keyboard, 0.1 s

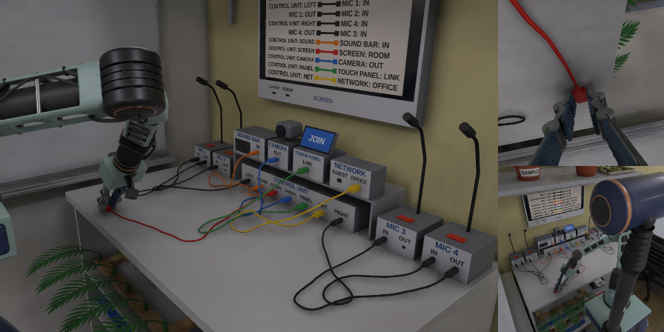R -381 465 1084, -46 77 44, -70 0 -72, 19. Base. Camera 1309, 0 32 95, 100 0 0

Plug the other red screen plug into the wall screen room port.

> d1 r11 x19
